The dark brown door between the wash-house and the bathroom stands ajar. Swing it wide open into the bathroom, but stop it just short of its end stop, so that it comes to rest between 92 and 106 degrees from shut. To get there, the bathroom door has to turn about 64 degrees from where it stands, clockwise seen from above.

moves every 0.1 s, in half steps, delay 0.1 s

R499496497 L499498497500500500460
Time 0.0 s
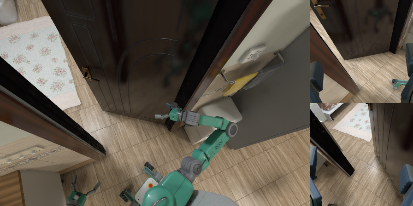C567 R536780352420547538557538573116e650799329 L436779250525542587597495475116e416758118

L490502497497496501460
L473508494495492501460
L451516493491484504460
L432526491485478505460
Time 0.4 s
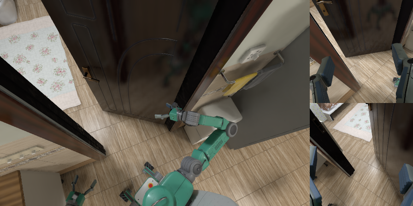C567 R536780352420547538557538572116e650799330 L430782250519546587598495482076e417756118

L422530488483476506460
L417532485480474507460
L416532482480472507460
R502496497 L418530478482474508467
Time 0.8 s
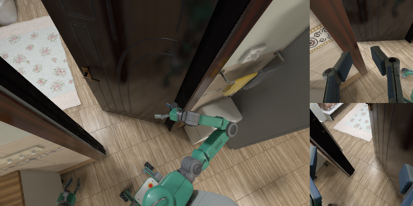C567 R536780352420547538557538572116e650799330 L412789247500559581600498501020e419751119

L417530476482474508500
L415532475482472508500
L426528476484476507500e509470521
L445520480488482505500e506478517
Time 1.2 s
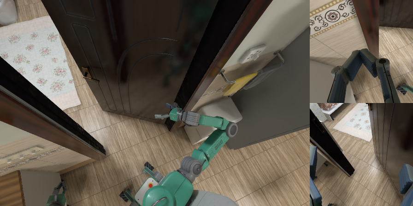C567 R536779352420547538557538572116e650799329 L395796243483568571598505519000e421746122

L467510486492490502500e504486514
L488502493e502492508
Le500496504
hold
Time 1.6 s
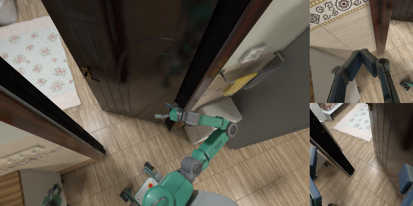C567 R536779352420547538557538572116e650799329 L390798241479570568597507523000e422744123

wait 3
L502496497
hold
L500496496
hold
hold
B500500499
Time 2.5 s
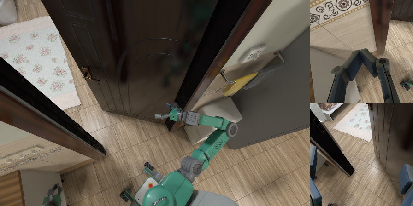C567 R536780352420547538557538572116e650799329 L390798241479570568597507523000e422744123

B499497492
B498491479
L504496500 B498486465
B497481452
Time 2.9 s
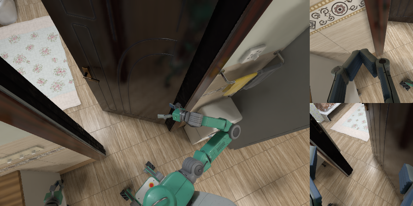C567 R546779353423547543562538569116e660799325 L394798251484570569598506517000e419744132

B495477442
B494474435
B494473430
B494472428
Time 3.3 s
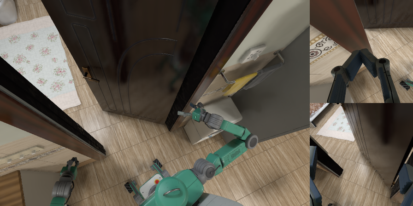C567 R584780357433547557574538556116e689800305 L415798286497571571600507498000e416744164

B494473428
B494474432
B495477439
B496480448
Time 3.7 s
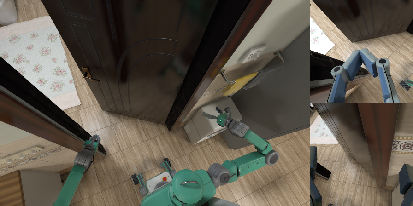C567 R624780351445547569583539539116e716799280 L444797317511571570597507477000e419744198

B496484459
B497489472
B499495486
B504497494
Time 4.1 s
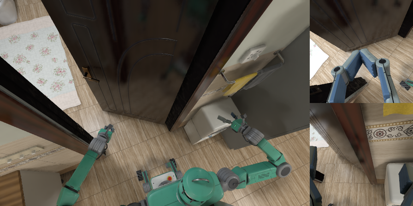C567 R641780346452547574587539532116e725799267 L459797329517571569595507469000e422745211

R492496498 B513492493
B524484486
B534475478
B542469473
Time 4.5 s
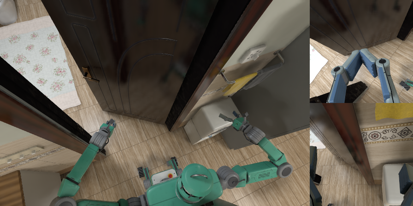C567 R646779353456547576588537528116e730799271 L463798343521570568593506465000e425744229

B547465470
B549465468
B548466467
B546468469
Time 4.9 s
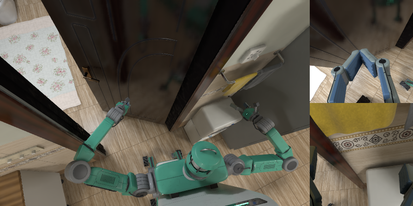C567 R670780371463547580590539519116e743800279 L487798379527571565589507456000e435744268

B541472473
B533477478
B523484484
B512491491
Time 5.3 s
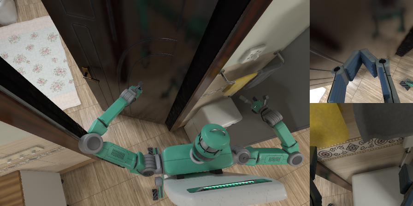C567 R686780381468547582591539513116e752799285 L503798402531571563586507450000e444744294

hold
hold
hold
hold
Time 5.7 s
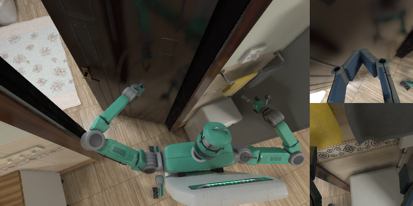C567 R685779380469547583592538513116e752799286 L503798402532570563586506449000e444745295

hold
hold
hold
hold
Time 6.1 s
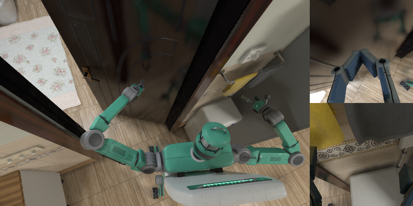C567 R686780381469547583592538512116e752799285 L504798402532570563586507449000e445744296

hold
hold
L481498510500498500500
L464500523501494498500
L449502540502492497500
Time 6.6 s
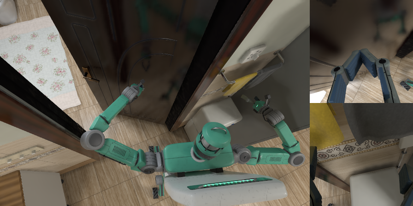C567 R686780381469547583591538512116e752799285 L501798404531570564587507450000e444745296

L445502552504490498500
L456500553504488498500
L472496549503488499500
L487496539503490499500
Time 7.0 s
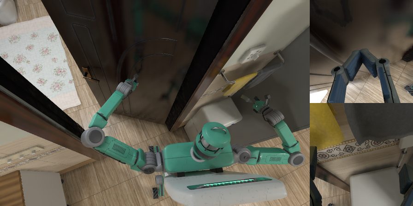C567 R686780381469547583592538512116e752799285 L491799415528569567590505457000e445747302

L498496531503492499500
L501496526504494498500
L502496533
L502496540504498498500
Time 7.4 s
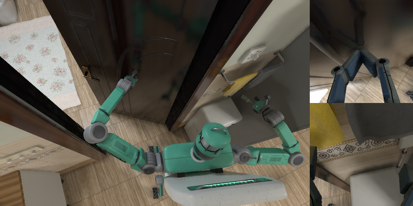C567 R686779380469547583592538512116e752799285 L491798422525568569592505462000e448746307

L503496543506498497500
L505496544506498497500
L507496543505498496500
L511496545506498494500
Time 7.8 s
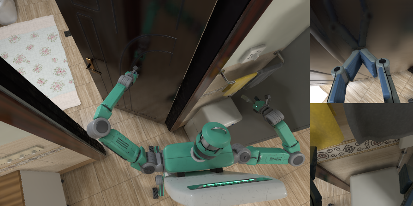C567 R686780381469547583592538512116e752799285 L492798432525565572593504463000e451748315

L513496549507498495500
L516496553507498495500
L517496556506496494500
L519496555506496494500
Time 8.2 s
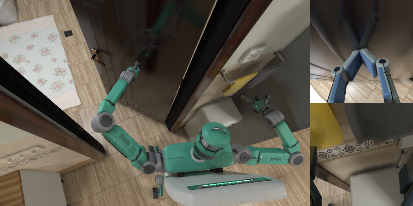C567 R686780381469547583592538512116e752799285 L495798443527561575594502465000e456750324

L521496551506498497500
L522498547506498497500
L523498545506498494500
L524496543506498494500
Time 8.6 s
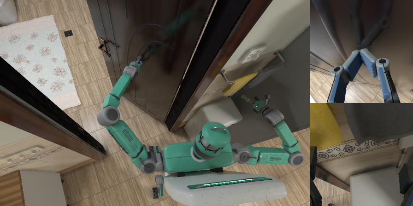C567 R686780381469547583592538512116e752799285 L500798455527556578594500467000e462754333

L523498541507498495500
L525498537507498495500
L526498535505496496500
L526496535505496496500
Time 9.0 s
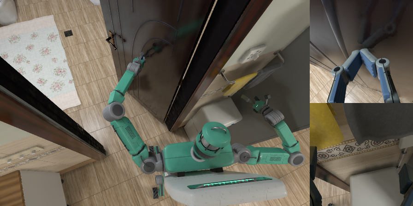C567 R686780381469547583592538512116e752799285 L506799464528552581595498469000e469757340

L527496534505498496500
L526496531505500496500
L527496529505498496500
L526498527505498496500
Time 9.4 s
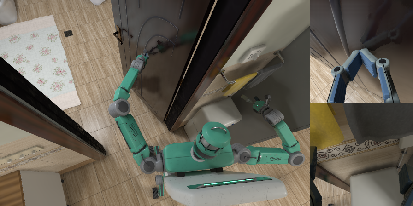C567 R686780381469547583592538512116e752799285 L512798472528549583595496470000e475761346

L527496525506498497500
L526498524505498496500
L526496524505498496500
L525498521
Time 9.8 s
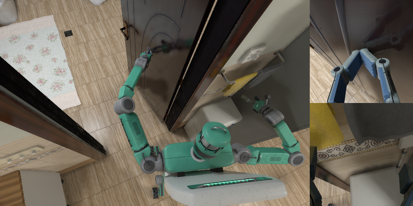C567 R686780381469547583592538512116e752799285 L518798478529545584595494471000e482765351

L526496519504500498500
L525496517505498496500
L525496517505498496500
L523498516504498498500
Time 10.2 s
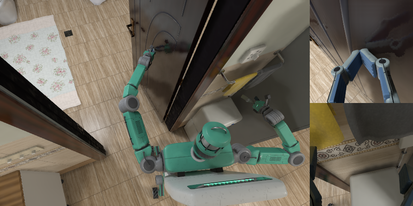C567 R686780381469547583592538512116e752799285 L524798483529542586596492472000e488768355

L523498513504500498500
L523496513504500498500
L522498510504498498500
L522496510504498498500
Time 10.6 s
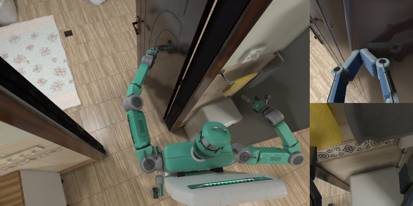C567 R686780381469547583592538512116e752799285 L529799487529540587596491472000e494771358

L522496510504500498500
L521498507504500498500
L519498506
L519496506502498497500
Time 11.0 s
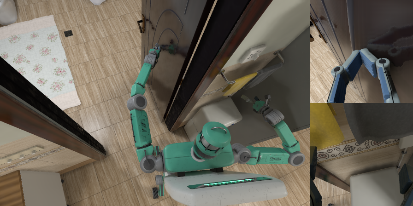C567 R686780381469547583592538512116e752799285 L534799490529537588596490472000e499774360

L516496504
L509496501
hold
hold
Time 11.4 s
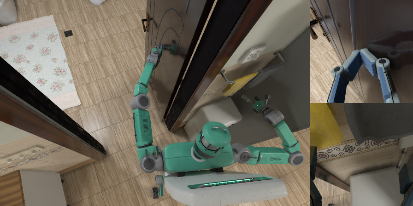C567 R686780381469547583591538512116e752799285 L538798492529536589596489473000e503776361

hold
hold
hold
L497494494
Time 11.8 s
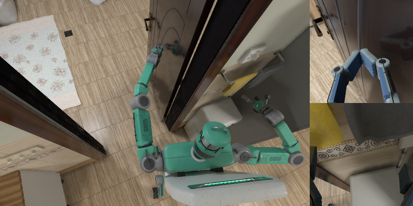C567 R686780381469547583592538512116e752799285 L537798492529536589596489473000e502776361

hold
hold
hold
L474498481501500503540e477480492
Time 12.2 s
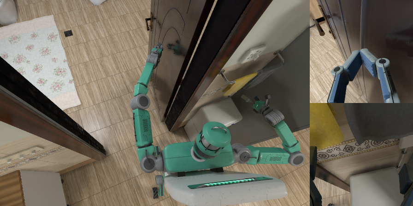C567 R686780381469547583592538512116e752799285 L537798492529536589596489473000e502775360

L447498463498502503540e444460477
L423496449495502504540e424458468
L415496440492502507540
L413498434491504508540
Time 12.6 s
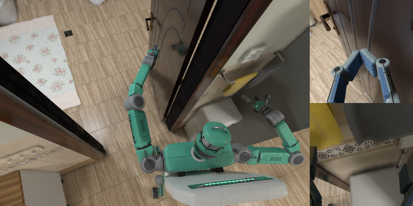C567 R686780381469547583591538512116e752799285 L525798484529539588596492472003e486765353

L420496431492504507540
L437498441494502506540
L459496456494502506540
L480498475496502502540
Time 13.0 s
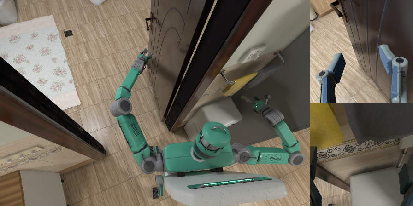C567 R685779381469547583592538512116e752799285 L510798471528545585596495471078e472759343

L493498492497500501525
hold
L501496498500500500500
hold
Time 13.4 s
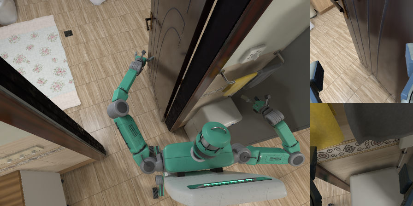C567 R686780381469547582591538512116e752799285 L508798470528546584596495471116e471758343

hold
hold
hold
hold
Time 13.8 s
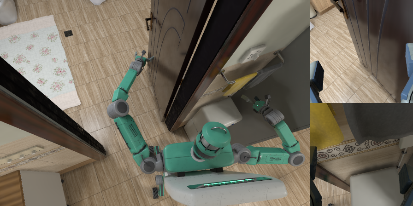C567 R686780381469547583591538512116e752799285 L508798470528546584595495471116e471759343

hold
L498498496
hold
hold
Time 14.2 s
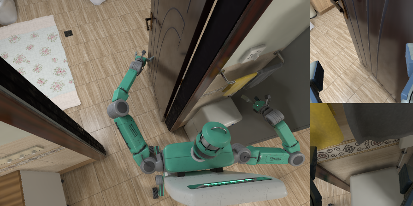C567 R686780381469547583591538512116e752799285 L508798470528546584595495471116e471759343

done
